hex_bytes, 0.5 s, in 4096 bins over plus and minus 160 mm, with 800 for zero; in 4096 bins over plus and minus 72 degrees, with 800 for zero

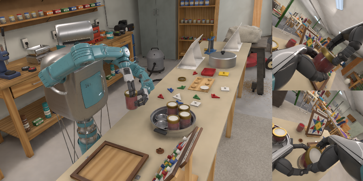R -73 540 1092, 1 100 0, 18 0 -98, 65, tips 16 6 124, 24 86 125, 6 87 126. L -69 600 1097, -82 8 -56, -57 -1 82, 63, tips 16 -8 124, 24 -87 126, 6 -86 125. Base. Camera 818, -4 44 90, 100 8 0

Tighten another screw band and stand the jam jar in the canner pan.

7FC80A8027FD8029D27A57ED8018018008008008008008008027FF8018238058077FA800800800800800800800800800800800800
